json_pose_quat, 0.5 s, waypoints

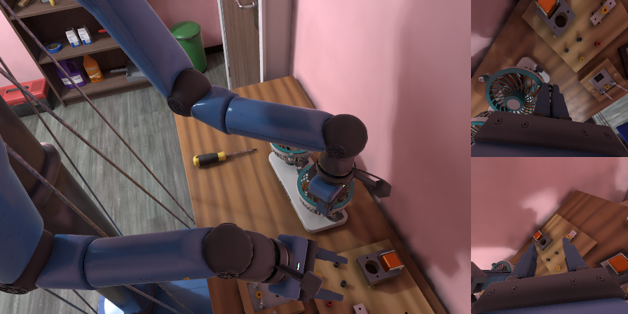R 469 -257 186, 79 -8 -60, -35 -86 -36, 51. L 504 -94 148, 0 0 -100, -75 -66 0, 8. Base. Camera 319 -440 768, 1 64 -76, 99 -11 -8
{"right": {"position": [0.469, -0.257, 0.186], "rotation": [0.081, -0.861, 0.247, -0.437], "gripper": 0.051}, "left": {"position": [0.504, -0.094, 0.148], "rotation": [0.001, 0.910, -0.415, 0.000], "gripper": 0.008}, "base": [0.000, 0.000, 0.000]}

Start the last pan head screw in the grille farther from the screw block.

{"left": {"position": [0.505, -0.094, 0.143], "gripper": 0.000}}
